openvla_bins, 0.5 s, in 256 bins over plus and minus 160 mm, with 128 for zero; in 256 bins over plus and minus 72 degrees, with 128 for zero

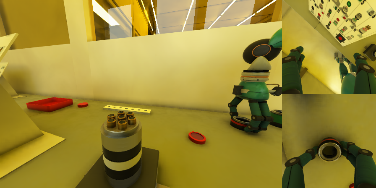R 364 102 338, 1 97 22, -15 22 -96, 52, tips 0 -34 145, 12 35 147, -12 36 147. L -404 -115 -18, -10 90 43, 92 -9 39, 126, tips 0 75 145, 12 -74 147, -12 -74 147. Base. Camera 192, 0 -98 -22

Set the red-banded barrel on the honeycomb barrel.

127 117 125 128 126 128 75 128 129 128 128 127 128 128 127 128 128 128 128 128 128 128 255 128 128 128 128 128 128 128 128 128 128 128 128
